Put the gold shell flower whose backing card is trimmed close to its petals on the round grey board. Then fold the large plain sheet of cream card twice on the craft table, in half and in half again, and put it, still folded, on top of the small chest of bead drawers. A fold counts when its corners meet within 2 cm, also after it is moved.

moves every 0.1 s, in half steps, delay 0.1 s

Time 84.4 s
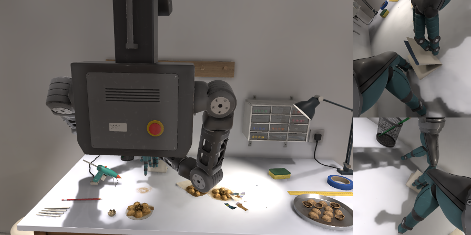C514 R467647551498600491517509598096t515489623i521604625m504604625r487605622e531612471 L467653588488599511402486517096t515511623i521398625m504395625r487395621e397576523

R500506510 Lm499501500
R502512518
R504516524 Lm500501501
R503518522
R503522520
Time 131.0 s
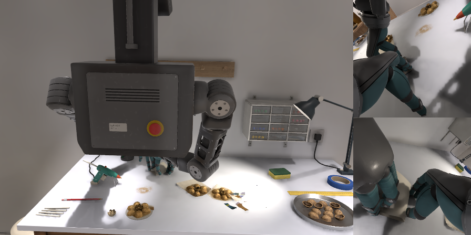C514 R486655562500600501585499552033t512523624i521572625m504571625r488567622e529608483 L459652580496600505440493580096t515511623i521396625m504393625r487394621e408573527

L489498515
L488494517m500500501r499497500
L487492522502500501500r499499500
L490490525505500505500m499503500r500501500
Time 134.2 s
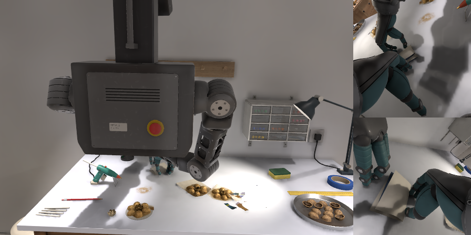C514 R486655562500600501585499552034t514523624i521572625m504571625r488567622e529608483 L461648592487598515439480577096t515511623i521396625m504396625r488395622e429564529

L505502497498484499500
L503504495498484499500
L507504496497484497500
L503504497500484498500
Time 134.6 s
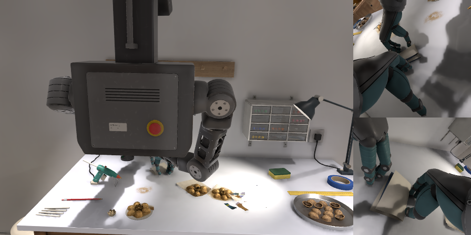C514 R486655562500600501585499552034t514523624i521572625m504571625r488567622e529608483 L462648592487598513431482570096t515511623i521396625m504396625r488395622e424566529

L504502499500484498500
L503504497498484499500
L505504497497484497500
L507506496498486499500
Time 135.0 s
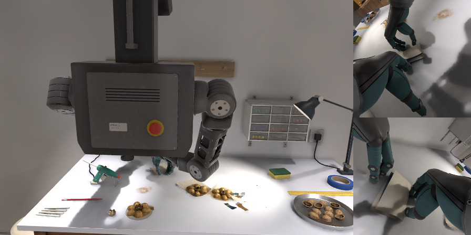C514 R486655562500600501585499552034t514523624i521572625m504571625r488567622e529608483 L463649592487599510423483562096t515511623i521396625m504396625r488396622e420568528

L513508493497490497500
L522512488497496495500
L518510487497500495500
L511506487
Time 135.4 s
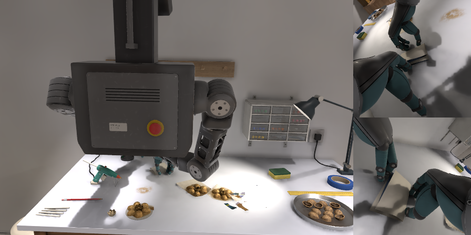C514 R486655562500600501585499552034t514523624i521572625m504571625r488567622e529608483 L466650590488599507419486557096t515511623i521396625m504396625r488396622e420570528

L507502488
L509502485
L509502485i501495498
L510502483i501494498m501498500
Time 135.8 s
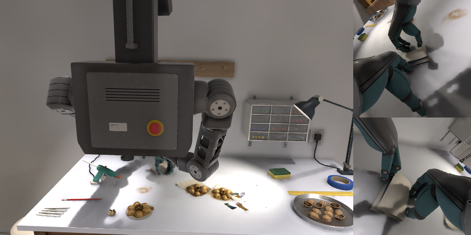C514 R486655562500600501585499552034t513523624i520572625m504571625r488567622e529608483 L468651589489599507419487557096t515511623i520400626m503398625r488396622e418571527

L510502483i502493498m501497500
L510502483i502491497m501496500
L508502484i502491497m501494499
L510502483i502491497
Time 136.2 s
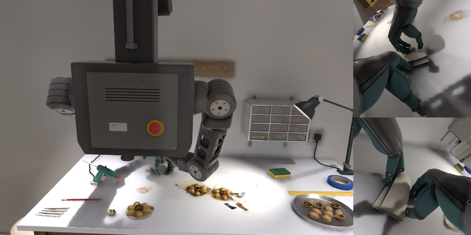C514 R486655562500600501585499552034t514523624i520572625m504571625r488567622e529608483 L469651587489599507418487556096t515511623i520399626m503399626r488396622e416572527

Lm502494499
Li502492497
Lm502495499
Li502493497
hold
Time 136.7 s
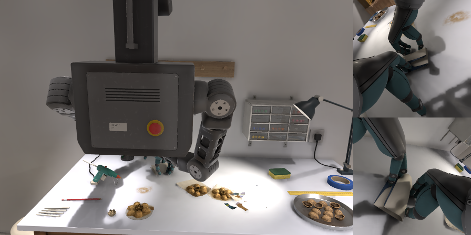C514 R486655562500600501585499552034t514523624i520572625m504571625r488567622e529608483 L470650586489599507418487556096t515511623i521397625m504396626r488396622e414573526

L501504494i502492497
L498504499m501496499
L495504503i502491497
L494502508
L490502511
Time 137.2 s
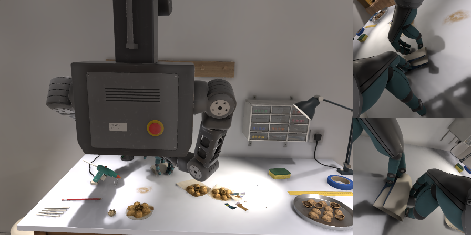C514 R486655562500600501585499552034t514523624i520572625m504571625r488567622e529608483 L469651587490599507418488556096t515511623i521395625m504394625r488395622e416573527

L489500515m500498499
L486498518i501496498m500499499
L484494520i501498499
L485496516m500502501
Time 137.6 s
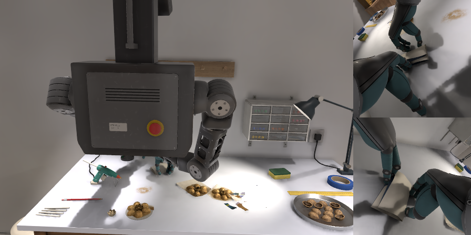C514 R486655562500600501585499552033t514523624i520572625m504571625r488567622e529608483 L467651590490599506419488557096t515511623i522391623m505392624r488396622e421570528

Li499504502m499503501
Li498506502
hold
Rt501494500i501505500m500506500r500511500 Li499503501
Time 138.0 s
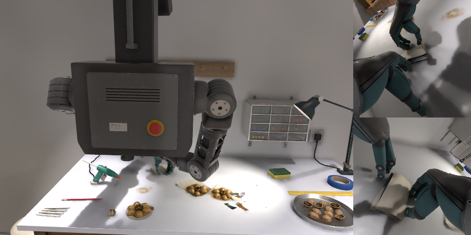C514 R486655562500600501585499552033t514523624i520572625m504571625r488567622e529608483 L465650592490599506419488557096t515511623i522393624m504395625r488395622e428566528

hold
Rt501498500i501502500m500502500r500506500
Rt501500501i500499501m500497501r500492500
L498500500
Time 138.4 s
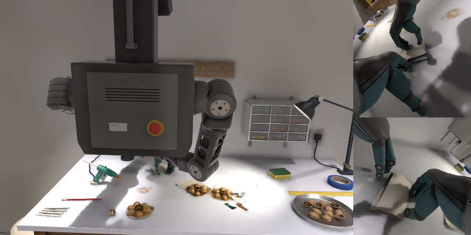C514 R486655562500600501585499552038t514521623i521573625m504575625r487576622e529608483 L465650592490599507419488557096t515511623i521396625m504395625r488396622e428566528

hold
hold
L500500498
hold
Le484504500
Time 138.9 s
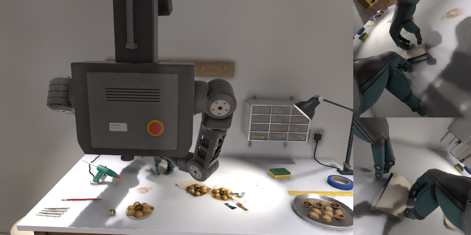C514 R486655562500600501585499552036t514521624i521573626m504572626r487567622e529608484 L465650592490599507419488557096t515511623i521396625m504395625r488396622e429566528

L504496501500494500500
L506490501500488500500
L512484497500482500500
L511484495500480500500
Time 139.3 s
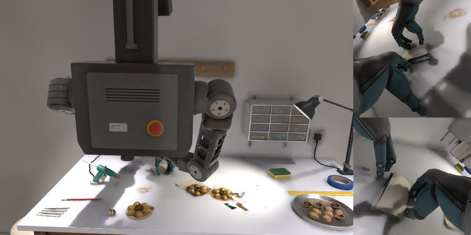C514 R486655562500600501585499552036t514521624i521573626m504572626r487567622e529608484 L466649593489599506417488554096t515511623i521396625m504395625r488395622e423567529

L517486494500480500500
L523490492500480498500
L527494491500482498500
L523496492500486498500
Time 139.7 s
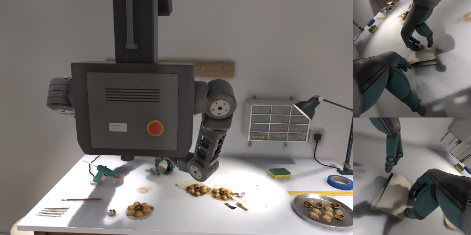C514 R486655562500600501585499552036t514521624i521573626m504572625r487567622e529608484 L469646592488599505410487542096t515511623i521396625m504395625r488395622e414569529

L515498494500492500500
hold
hold
L498500499
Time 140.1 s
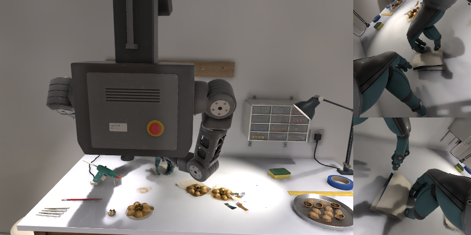C514 R486655562500600501585499552036t514521624i521573626m504571626r487567622e529608484 L472645591488599504407487536096t515511623i521396625m504395625r488395622e412570528

hold
L500500498
L497504497
L493510496
L491516496
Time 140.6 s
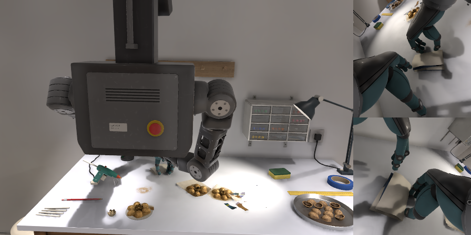C514 R486655562500600501585499552036t514521624i521573626m504571625r487567622e529608484 L472645591488599504408487536096t515511623i521396625m504395625r488395622e412570528

L493518498
L498516499
L500516498
L500514498
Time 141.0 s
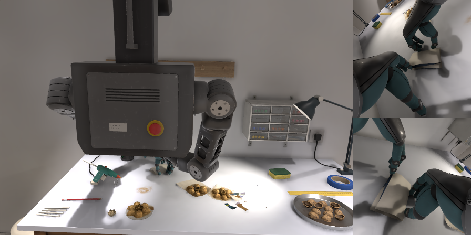C514 R486655562500600501585499552036t514521624i521573626m504571625r487567622e529608484 L471648590488599504408488536096t515511623i521396625m504395625r488395622e412572527

L501512498
L501510498
L505506495
L504504493
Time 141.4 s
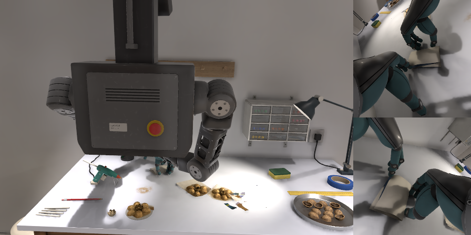C514 R486655562500600501585499552036t514521624i521573626m504571625r487567622e529608484 L471651590488599504408488536096t515511623i521396625m504395625r488395622e414572527

L504502491
L504502491
hold
hold
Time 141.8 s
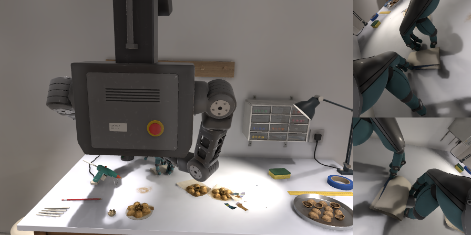C514 R486655562500600501585499552036t514521624i521573626m504571626r487567622e529608484 L472651589488599504407487536096t515511623i520397625m504395625r488395622e413573527

Li501498499
hold
Li501497499
hold
L499500496
Li501499499
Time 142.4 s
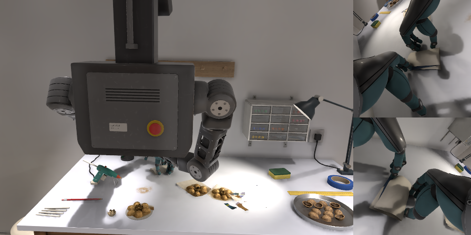C514 R486655562500600501585499552036t514521624i521573626m504571625r487567622e529608484 L472651589488599504407487536096t515511623i520397625m504395625r488395622e413573527

L499502494i502500500
L499502496i502501500
Li501502501
Li501503501
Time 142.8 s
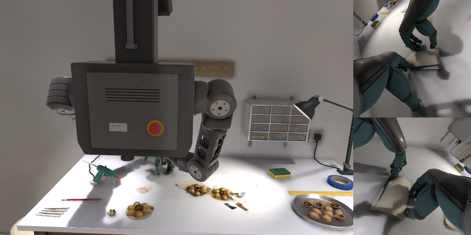C514 R486655562500600501585499552036t514521624i521573626m504571626r487567622e529608484 L472651588488599504407487536096t515511623i521398625m504395625r488395622e412573527

Li501503501
L503500495i501503501
L504500491i501503501
L505500488
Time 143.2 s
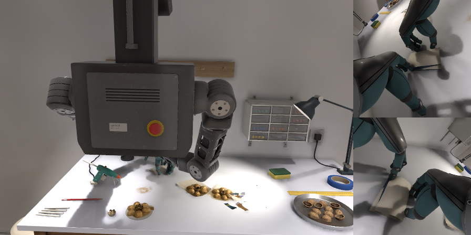C514 R486655562500600501585499552036t514521624i521573626m504571625r487567622e529608484 L473651588488599504407488536096t515511623i521402626m504395625r488395622e412573527

L503502489
L506500490
L504500491
Li501497499
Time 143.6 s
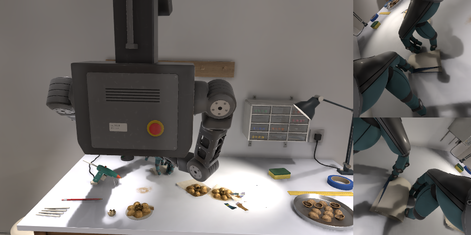C514 R486655562500600501585499552036t514521624i521572626m504571625r487567622e529608484 L474651587488599504407487536095t515511623i521406627m504395625r488395622e410574526

hold
L501502496i501496499
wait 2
L502502493
L506502490i502496499
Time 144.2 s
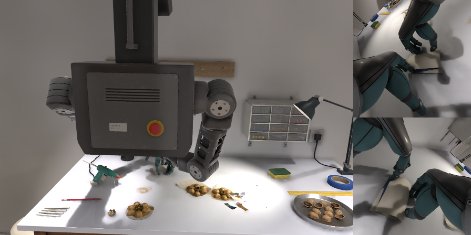C514 R486655562500600501585499552036t514521624i521572626m504571625r487567622e529608484 L474651586488599504407487535095t515511623i520407627m504395625r488395622e410574526

L506502490
hold
L496502499i503496500
L491502506
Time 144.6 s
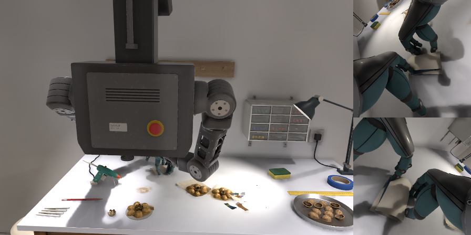C514 R486655562500600501585499552035t514521624i520572626m504571625r487567622e529608483 L475651586488599504407487535094t515511623i520408627m504395625r488395622e410574526

L488500511
L485500516i502497499
L484496518
L486492518
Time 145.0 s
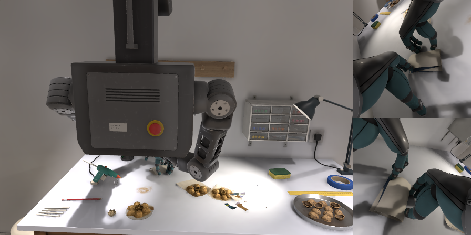C514 R486655562500600501585499552035t514521624i521572626m504571625r487567622e529608484 L473651588488599504407488536096t515511623i522405627m504395625r488395622e411573526

L489484515i500497500
L490478511i499494499
L493476506i499494499
L495478503i499495499
